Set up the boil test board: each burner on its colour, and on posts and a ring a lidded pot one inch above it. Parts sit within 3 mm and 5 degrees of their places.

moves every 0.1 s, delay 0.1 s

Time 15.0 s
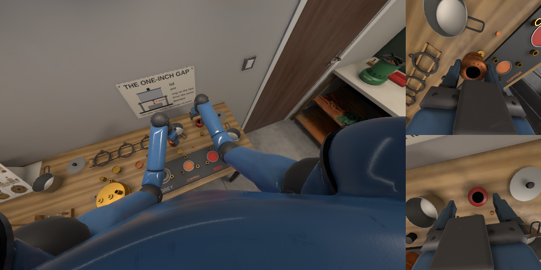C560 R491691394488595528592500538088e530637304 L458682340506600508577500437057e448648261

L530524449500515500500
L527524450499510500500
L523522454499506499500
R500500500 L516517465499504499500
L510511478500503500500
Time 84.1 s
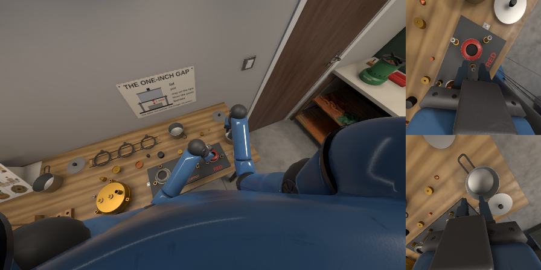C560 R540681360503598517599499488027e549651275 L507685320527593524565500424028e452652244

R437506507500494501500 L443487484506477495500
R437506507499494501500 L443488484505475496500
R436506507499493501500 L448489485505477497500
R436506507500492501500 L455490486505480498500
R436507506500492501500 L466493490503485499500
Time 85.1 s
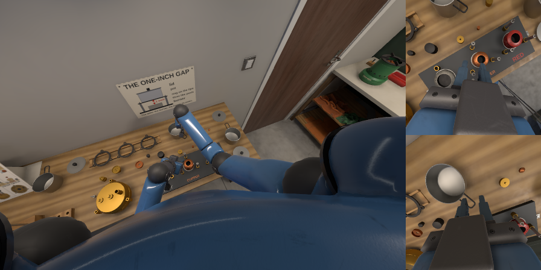C560 R469689367498599517599500515027e522640294 L469676309515587548595501469028e437648207

R459504505501495501500
R474501504
R488500502
R497499501500499500500
hold
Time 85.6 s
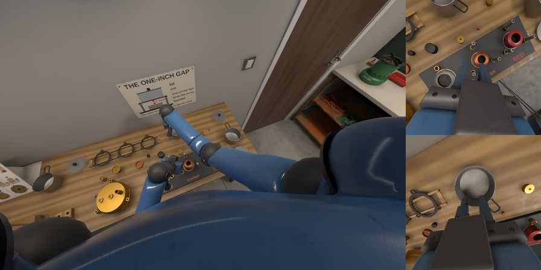C560 R454691368497599517598500521027e511631300 L469676309515587548595501469028e438648207

hold
R500500500
hold
R499500500
hold
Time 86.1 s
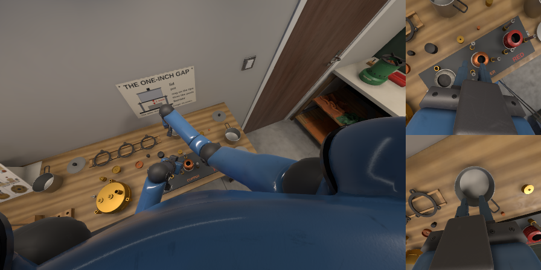C560 R453691368497599517598500521027e510631300 L469676309515587548595501469028e437648207

R500500500
hold
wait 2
B501507505
B501519514
R498500500 B502532523
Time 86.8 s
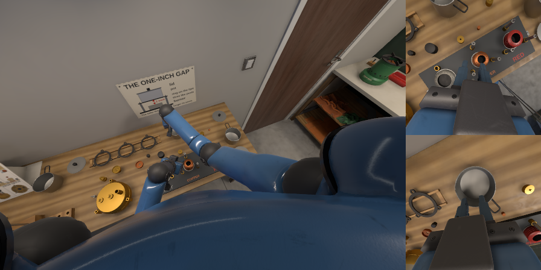C560 R453691369496599517598500521027e509631300 L469676309515587548595501469028e436648207

B503542530
B503547534
B503548535
B502545533
B502536527
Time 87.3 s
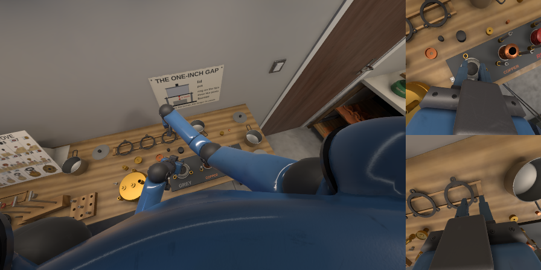C560 R454692369497599517598499521027e512630300 L470677308515587548595500469028e439648207

B501525519
B501512510
hold
R504500501500500501500
hold
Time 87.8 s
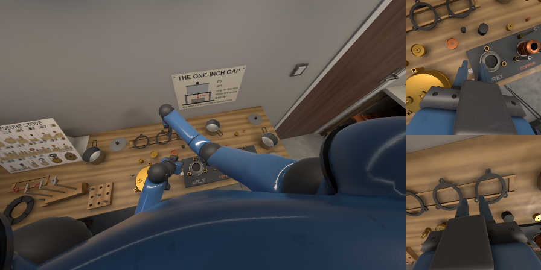C560 R454691369497599517598499521027e511630301 L470676309515586548595500469028e439648208

hold
hold
R497501499 B500500500
R499507499
R501516499
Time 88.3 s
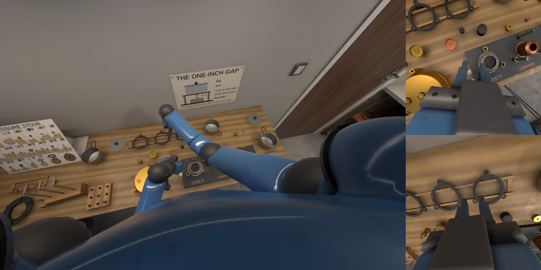C560 R454692369497598517598500521027e511631301 L469676309515587548595500469028e438648208

R502526499
R500532499500499500500
R499532499
R498527499
R499521499
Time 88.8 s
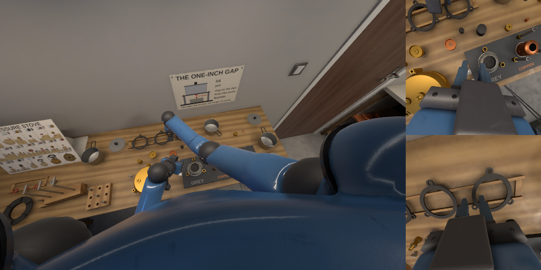C560 R453706368497599517598500522027e508629302 L469676309515587548595501469028e437648207

R500515499500500500473
R501509499
hold
hold
hold
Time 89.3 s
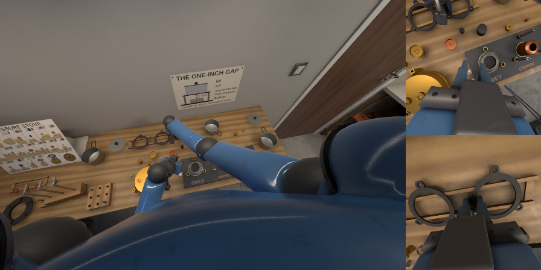C560 R453713368497599517598499522013e506626304 L469676309515587548595501469028e437648207

hold
R500498500 L498500499
R501489500 L490501498498500501500
R503479499 L480502496496500501500
R512470497 L469502493494499502500
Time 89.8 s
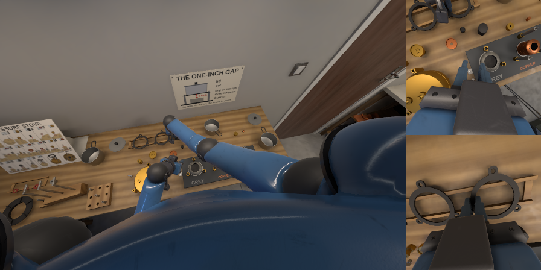C560 R453711368497599517598500522012e507627303 L467677308515587547595501469028e438648207

R520463494 L461502490493499502500
R531463492499500500500 L453501489493499502500
R545467490 L444499486492499503500
R556474489 L439497485492499503500
R560481488 L438497484493498503500
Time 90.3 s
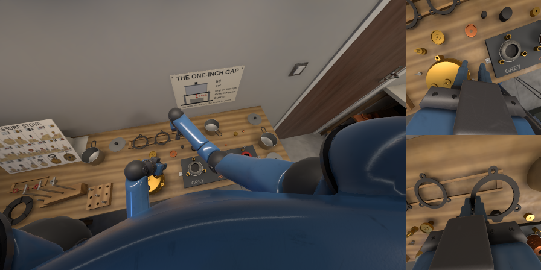C560 R467693364496599516598500522012e521639294 L444677303511593535595500470028e450649208

R562487487 L437498482494498503500
R562490484 L437500480495499502500
R562492481 L439504478
R561494479501501499500 L441509476498500501500
R559498475 L443514472
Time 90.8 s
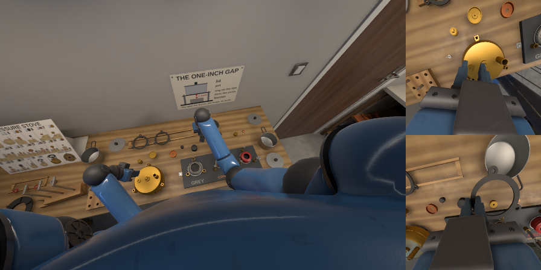C560 R501685356496599516597501522012e539649279 L410677292509596527596499472028e456651223

R558502470501500499500 L447519469500501501500
R552507466 L450523467500502501500
R543513463 L452524464498501502500
R530516466 L455524463496501502500
R517514475499499499500 L458523463495501502500
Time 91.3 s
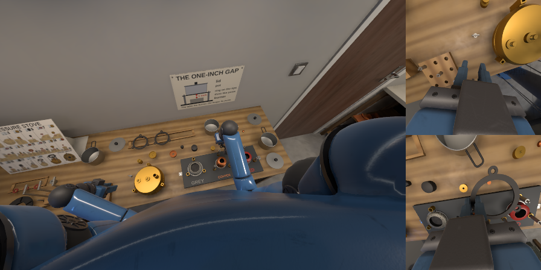C560 R530687339496598518598500522012e551653255 L381688275509596526595500470028e448653233

R508510485 L466520469495500502500
L477514478495500502500
L487508487496500502500
hold
L499500499
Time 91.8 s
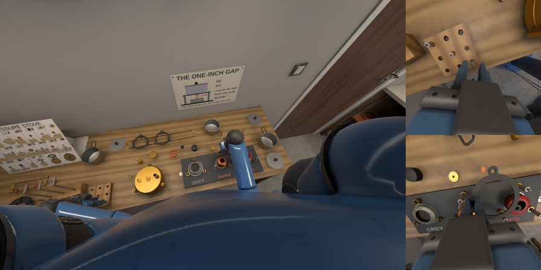C560 R535692332496599517597500523012e554652246 L366697261507598519595500469028e440652235

hold
hold
L501510501
L501520502
L501523502
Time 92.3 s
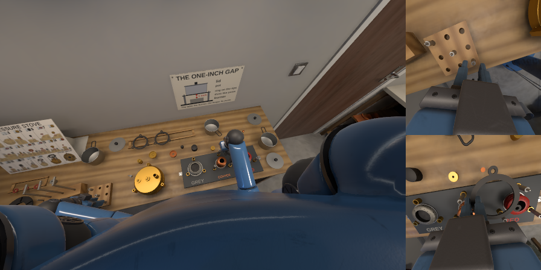C560 R534692332496599517597500523012e553652246 L366699261506598518595500469028e440652235

L501520501500500500473
L500512500
L500504499
hold
hold
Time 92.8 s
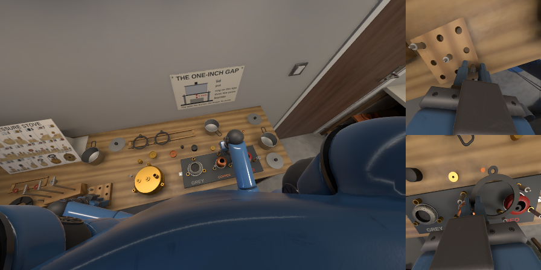C560 R534692332496599517597500523012e553652246 L366707261506598518595500469027e441652235

hold
R501499499 L500498500
R507498497501501500500 L500490500
R515497494 L500479502
R527496491500501500500 L504470510501499500500
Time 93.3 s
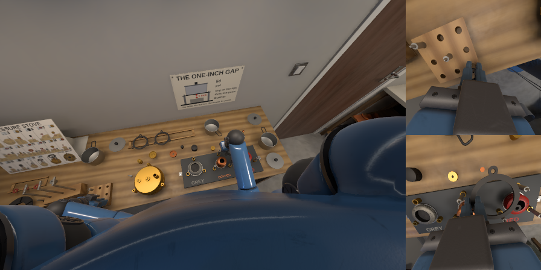C560 R536692331496598517598500522012e553652245 L366705261506598518595500469011e441652234

R536496489499502499500 L510464521502499500500
R538498487 L521464532503498499500
R535501485500500499500 L531467540504497498500
R526504488 L537472543504497498500
R517504492 L539476544504497498500
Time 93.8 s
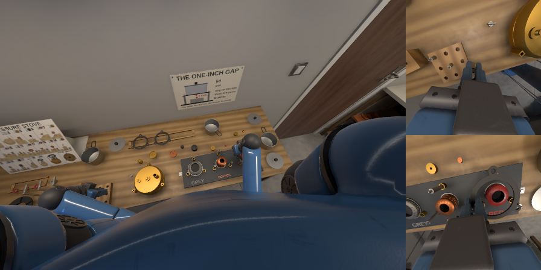C560 R553691325497598517598500521012e549650237 L375687275506597522596500472011e443653235

R508502496 L541480544504497498500
L543483544504496499500
L544485543504496499500
L547487540504497498500
L551488535504498498500
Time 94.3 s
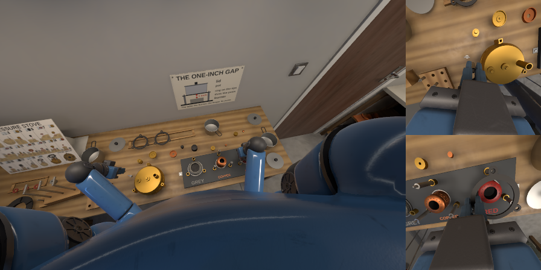C560 R558692323497598517598499521012e547650236 L398676299505596529598501479011e448653232

L555490529504498499500
L559494520503500499500
L561498510503501499500
L561503496502503499500
L560508484501504499500
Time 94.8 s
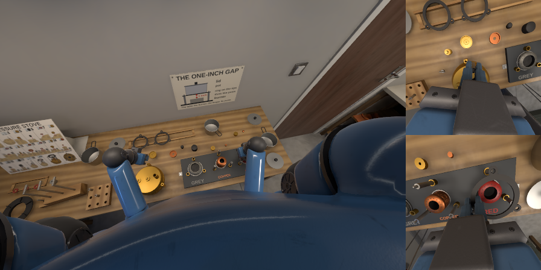C560 R558692323497599517598499521012e547650235 L428672312506594534598501481011e449652224

L557514477501505499500
L555518474499506499500
L554524477497505500500
L552531482495504501500
L546535489492503501500
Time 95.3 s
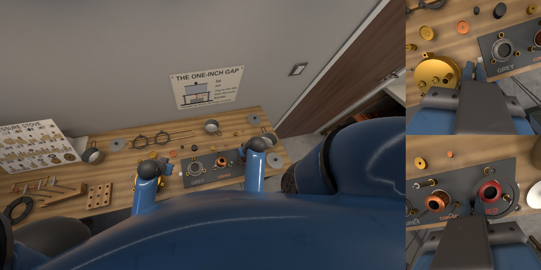C560 R558692323497598517598499521012e547650236 L459680301508594532596501473011e441649208

L538536496491502502500
L527529500492502502500
L516520501494501501500
L507510500
hold
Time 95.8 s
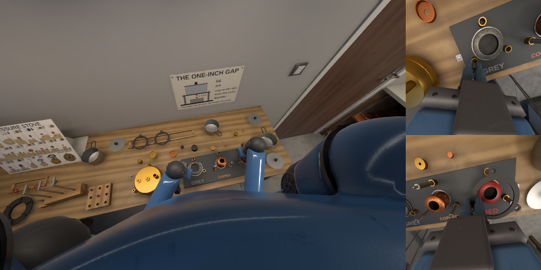C560 R558692323497599517598499521012e547650235 L477696298506598519595500469011e437651217

R500499499
hold
L500500501
L501503502
L502506502
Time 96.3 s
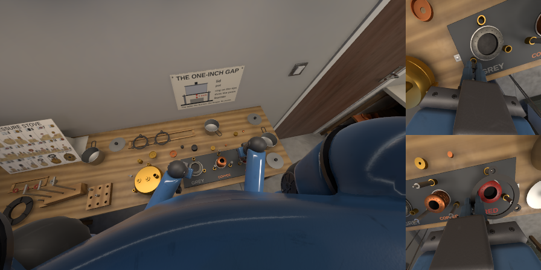C560 R558692323497598517598499521012e547650236 L478697299506598518595500469011e437651218

R501503499500499500500 L502509501
R501507499501498499500 L500510500
R500511499 L499511499
R500512500 L500511499
R500509500 L500508500
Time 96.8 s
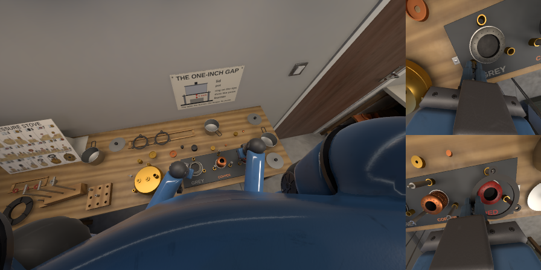C560 R558695323497598518597499522012e547650234 L478702299506598518595500469011e437651218

R500505500500500500516 L500505500499500501516
hold
L500501500500500500500
L500500500
R500500500
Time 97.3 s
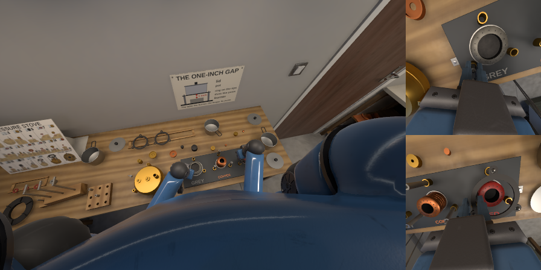C560 R558698323497598518597499522028e547650234 L478705299506598518595500469020e437651218

hold
R500498500 L500498500
R500490500 L500490500
R499482501 L499482500
R492484507500501500500 L496477499
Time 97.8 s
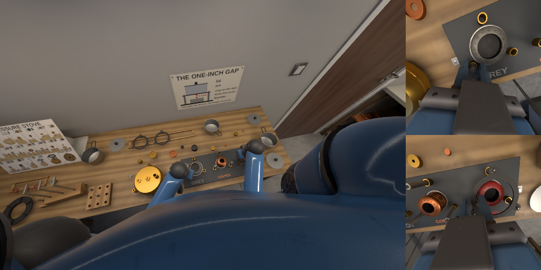C560 R558696323498598518597498522028e547650234 L478703299506598518595500469027e437651218

R483490516501501501495 L490476498
R472494529501502501500 L476476498501500500500
R463496540501503501500 L462476497502499500500
R457497546501504501500 L452475496502499500500
R456498548501505500500 L446475496502498499500
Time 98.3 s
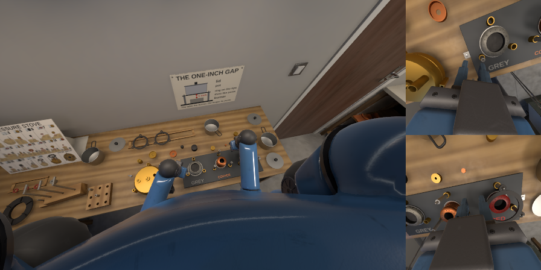C560 R546691335497598519598499519023e551652246 L468690298506598520595500470027e438650213

R456499548501505500500 L443477496501497500500
R456500548502504501500 L442480496501496501500
R457501548 L441485497500495501500
R457502548502501501500 L439491498500494500500
R458503546503501501500 L438496497499493501500
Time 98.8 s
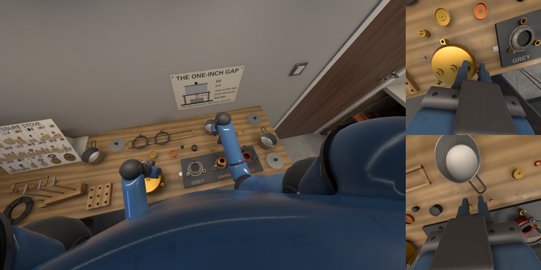C560 R522690361499598521599499512023e545651275 L437678296506597522597500475027e451649210

R462504541 L437501496499494501500
R471503530501501501500 L438506492499496501500
R481502519 L438509488498498501500
R492501509 L441512484498500501500
L443514480498502501500
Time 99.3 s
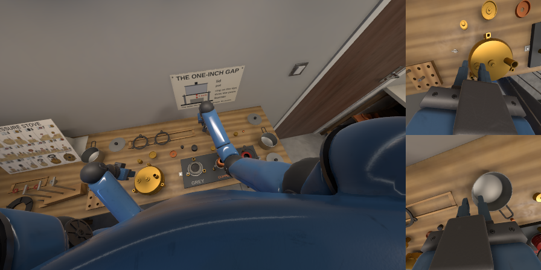C560 R504692380498597523600499510023e536644293 L404679292504598521599499484027e453652226

L445517476498504502500
L447520475497506502500
L447522474498507501500
L448521474499506501500
L451520476499505501500
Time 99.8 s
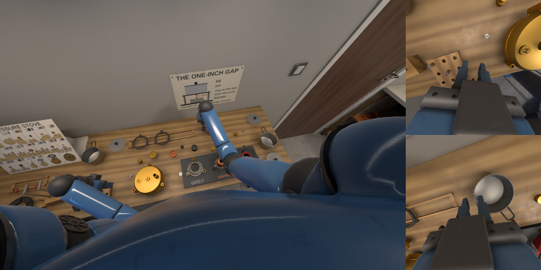C560 R503692381498597524600500510023e535644294 L374689279505598518597499475027e440652236

L456517479500504501500
L466513484
L479508490500501500500
L490504495
hold
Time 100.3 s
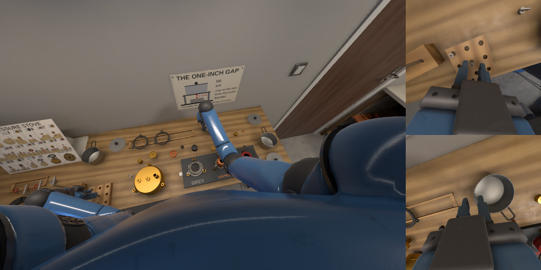C560 R503692381498597524600500510023e536643294 L354697269507598518595499469027e427650239

L500500500
hold
R500501500
R501506500501499500500
R503513501 L500501500
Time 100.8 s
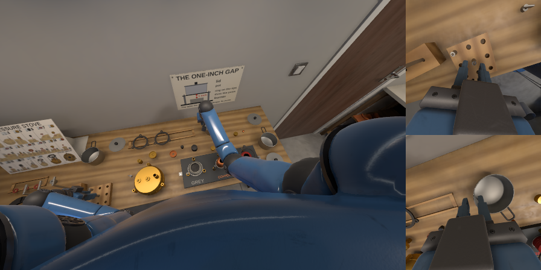C560 R503693381498597524600500510023e535643294 L353697269506598518595500469027e426650239

R503519500500499500500 L502509501
R501520500 L504518502501500501500
R500519500 L503522501
R500515500500500501477 L501521500500500500473
R500508500 L500513500
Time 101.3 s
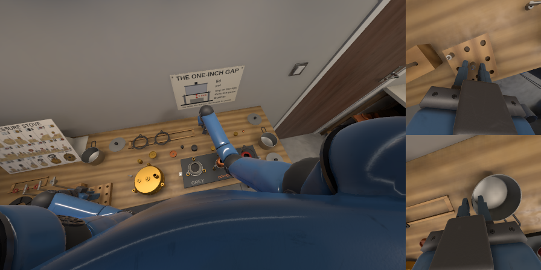C560 R504702381498597524599500511023e536644293 L354704269506598519595501469027e428651238

hold
hold
hold
hold
R501498500 L500498500
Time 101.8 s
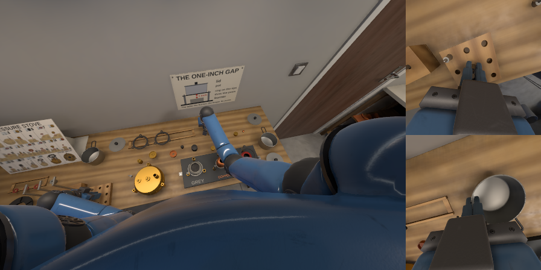C560 R504704381497597524599500511006e536644293 L354707269506598518595500469011e428651238

R502490499 L500490500
R504480498 L501479501
R513467494501502500500 L508468509503500500500
R523459488501503500500 L518462518505500499500
R534461481500503499500 L531463525506500498500
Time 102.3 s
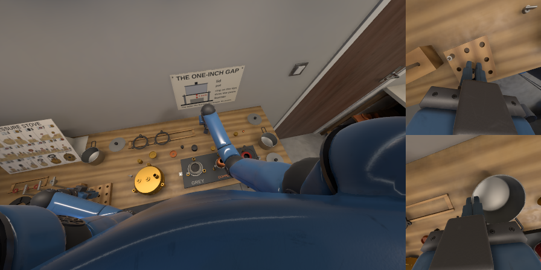C560 R507696380497597525599501510006e538645291 L355699271506598520595501469011e429651238

R544467477500504499500 L541467531506500497500
R550476473500505500500 L547473534505500497500
R553483471499506500500 L550479535504500498500
R553486470499507499500 L552483534504500498500
R553487469500508499500 L553485534504500498500
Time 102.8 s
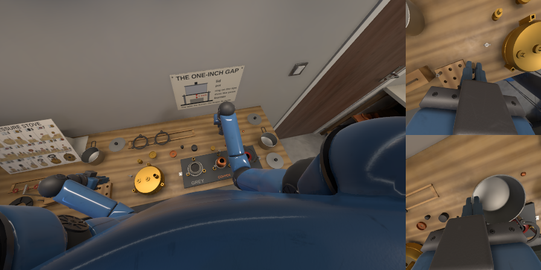C560 R530679367499597525600501502006e546650279 L377682288509595529595501470011e439652237

R553489468500509499500 L553488534503500499500
R552492468500510499500 L553490533503500499500
R550497470500510499500 L555491532503500498500
R545503473499508499500 L556491531503500498500
R533505480499506500500 L557492529503501499500
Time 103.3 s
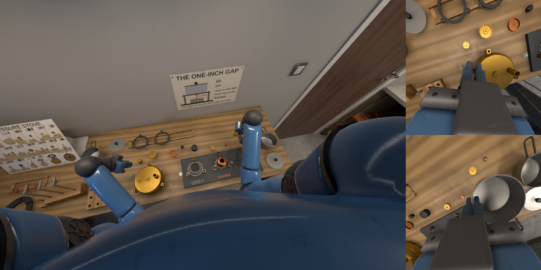C560 R559675351503597526599501485006e551652264 L406675306510594533595500470011e448652231

R521505487 L558493525502503499500
R510503493499501499500 L560494521501504499500
L562496516501505499500
L563498509501508499500
L563500501499510499500
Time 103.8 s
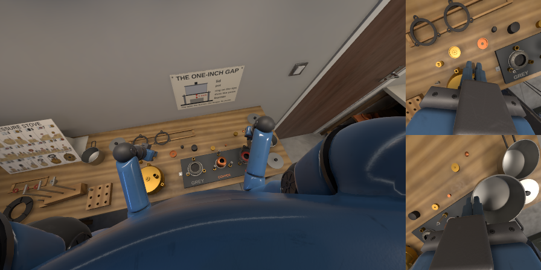C560 R569677344505597524598500480006e551653259 L439672319512593535594501465011e447652228

L562503489498512500500
L561507480497514501500
L558512474497515501500
L556518472496516502500
L553525475495515503500
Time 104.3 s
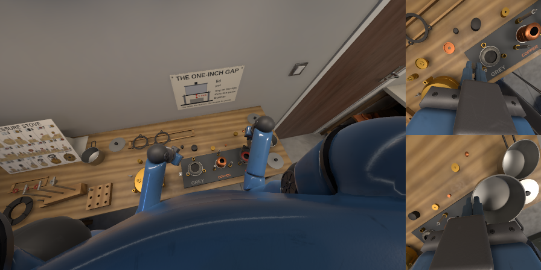C560 R569677344505597524598500480006e551653259 L472674312518594528583501444011e443652225

L551531481495514504500
L546535490495511504500
L538536496495508503500
L527530500496505502500
L516521501498502502500
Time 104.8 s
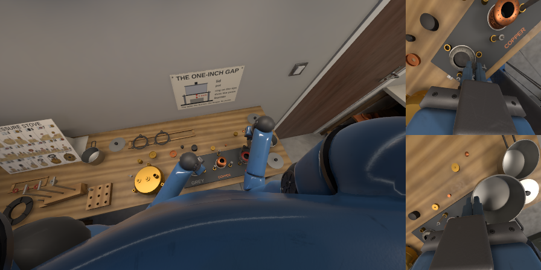C560 R569677344505597524598500480006e551653259 L498691303516598515569500427011e444653231

L507511501499501501500
hold
hold
hold
L502502501
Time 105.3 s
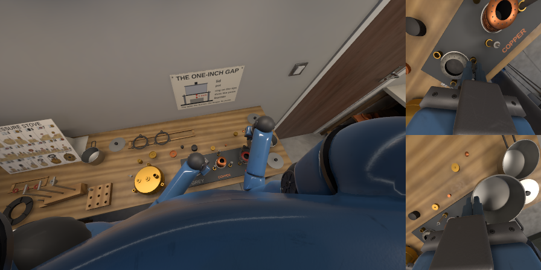C560 R569677344505597524598500480006e551653259 L502697304515598513567500426011e446653234

L503504501
L502508501
L501511500501500500500
L500512499
L499512499
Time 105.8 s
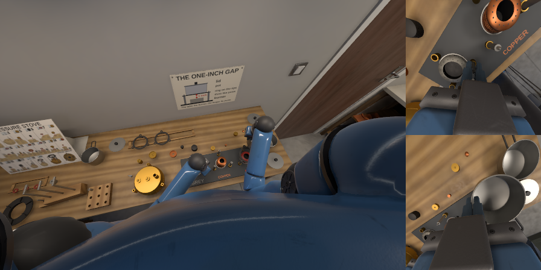C560 R569677344505597524598500480006e551653259 L503700304515598513567500426011e446653234

L499509500
L500505500499500501516
hold
L500500499500500500500
hold
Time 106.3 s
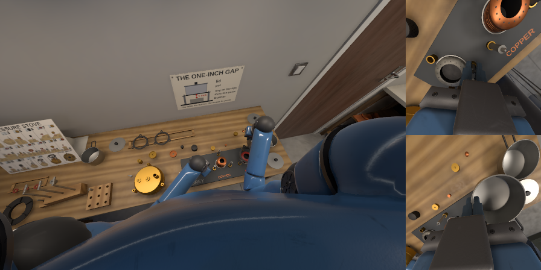C560 R569677344505597524598500480006e551653259 L503704304514598513567500426019e446653234

L499498500
L499489500
L499481500
L496479499
L489479498500499500500
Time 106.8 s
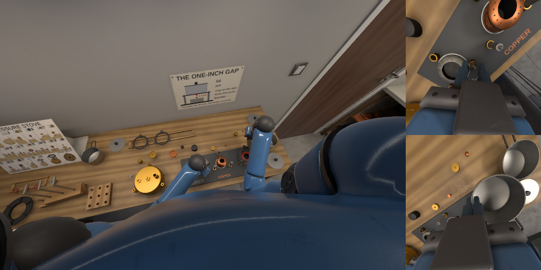C560 R569677344505597524598500480006e551653259 L503700304514598514567500426027e446653234

L474481496501497499500
L460482495501496498500
L449482494501494498500
L442482494502493499500
L440483494502493499500
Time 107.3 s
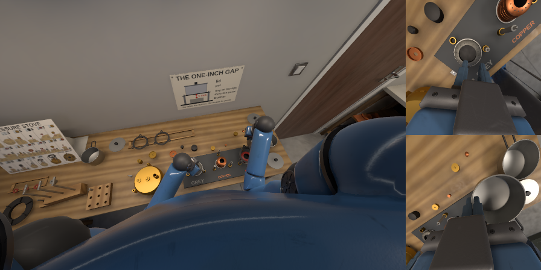C560 R569677344505597524598500480006e551653259 L486689302516597516571500430027e440652224

L440484495502492499500
R501500500 L440486496502491499500
L439487498502490499500
L438490498502489500500
L437493498502490500500
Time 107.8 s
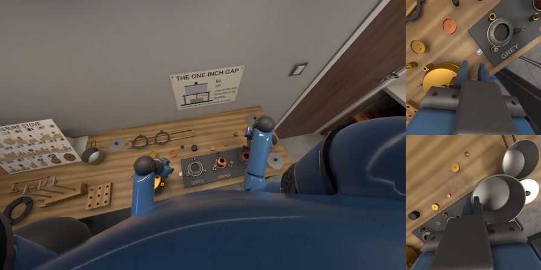C560 R569677344505597524598500480006e551653259 L453681300517596522582499442027e446650211

L436496496502491500500
L436498495502492500500
L437501493501494500500
L437502492501495500500
L436504491501495500500
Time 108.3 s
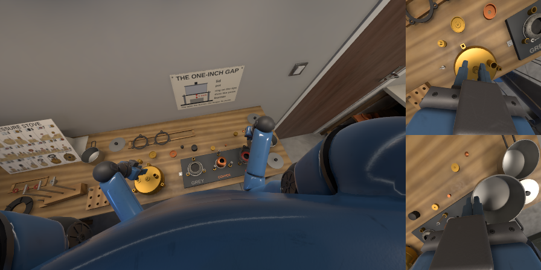C560 R569677344505597524598500480006e551653259 L419678297515595528589500455027e455651221

L437506490501496500500
L437507488501497500500
L437508487
L437508487499498501500
L438508486498497501500
